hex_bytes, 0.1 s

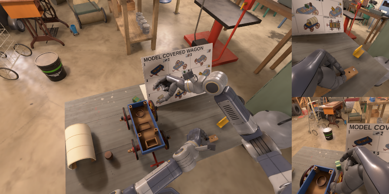R 67 511 388, -64 74 -21, -30 1 95, 41, tips 15 8 124, 15 85 125, 6 44 74, -10 40 66, -22 39 60. L 317 698 246, 77 64 4, 6 0 -100, 0, tips 15 -35 124, 16 -56 125, 7 -44 69, -10 -40 61, -21 -39 55. Base. Camera 731, 1 81 58, 100 -2 0

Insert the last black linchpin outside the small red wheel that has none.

800800800800800800928800800800800800800800800800800800800800800800800800800800800800FFF8008008008008008008007FF7F48017FA7F48007FA7F0800800800
